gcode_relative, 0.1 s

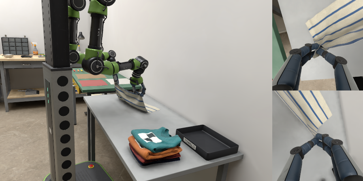R 408 -179 957, 43 1 -90, 82 -42 39, 0, tips 0 -6 146, 12 3 148, -12 3 147. L 411 186 957, 28 0 -96, -44 -89 -13, 0, tips 0 5 143, 12 -5 145, -12 -6 145. Base. Camera -432 -1315 1372, 55 79 -27, 83 -56 5

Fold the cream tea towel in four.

T1 G91 G1 X-15.2 Y0.0 Z-10.3 A0.0 B1.6 C0.0 S0.0
T2 G91 G1 X-15.5 Y0.1 Z-9.8 A-0.1 B1.9 C0.5 S0.0
